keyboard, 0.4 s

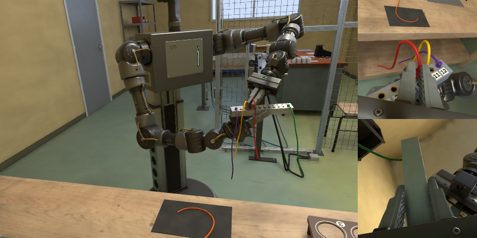R 291 315 843, 83 -55 -11, -4 -25 97, 30. L 244 277 830, -60 54 -59, -77 -16 62, 7. Camera 494, -2 36 93, 100 5 0

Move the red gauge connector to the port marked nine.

R> x30 L> a1 f12 w3 x7
